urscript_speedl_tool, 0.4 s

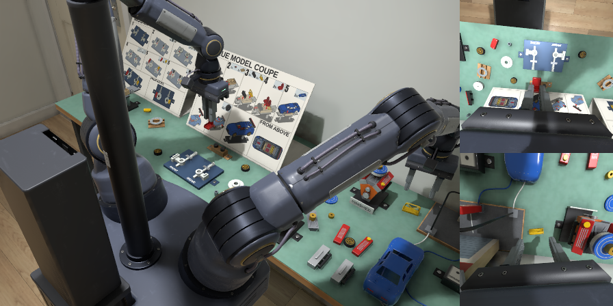R 516 717 763, 0 100 0, -87 0 49, 52. L -55 619 968, 0 100 0, -74 0 67, 11. Base. Camera 807, 0 62 79, 100 -1 0

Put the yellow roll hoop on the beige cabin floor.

speedl(in_tool([0.001, -0.001, 0.050, 0.00, 0.00, 0.00]), a=5) # right
rq_move(135) # right
speedl(in_tool([0.000, 0.000, 0.000, 0.00, 0.00, 0.00]), a=5) # left
rq_move(254) # left
set_base([0.000, 0.000, 0.000])
